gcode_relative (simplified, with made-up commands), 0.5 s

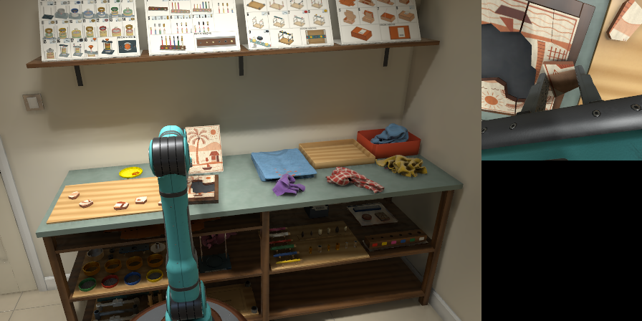R 470 306 69, -1 1 -100, -86 50 1, 41. Base. Camera -784 -725 905, 79 45 -42, 48 -88 -3

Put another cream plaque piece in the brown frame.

G91 G1 X75.9 Y-72.0 Z-12.8 A0.0 B0.2 C-21.5 S34.8
